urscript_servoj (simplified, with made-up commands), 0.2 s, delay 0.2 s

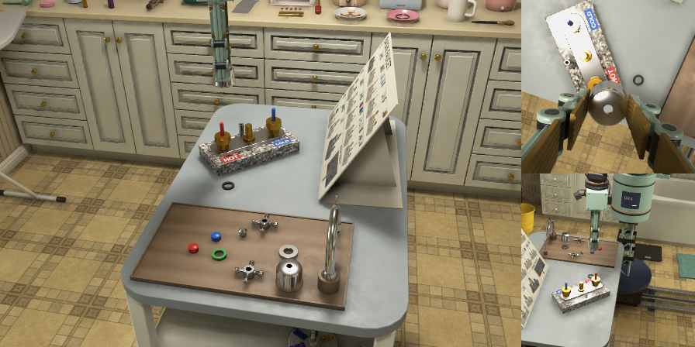R joints 6 50 74 0 57 71, 965 -99 276, -1 -1 -100, -97 -23 1, 50. Torso joints 290. Base. Camera -140 -466 765, 80 21 -56, 23 -97 -3
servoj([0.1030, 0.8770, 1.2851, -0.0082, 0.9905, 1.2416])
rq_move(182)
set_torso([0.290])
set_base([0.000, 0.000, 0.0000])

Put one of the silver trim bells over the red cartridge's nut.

servoj([0.0838, 0.9718, 1.2723, 0.0044, 0.8980, 1.2275])
rq_move(196)
set_base([0.000, 0.000, -0.0002])
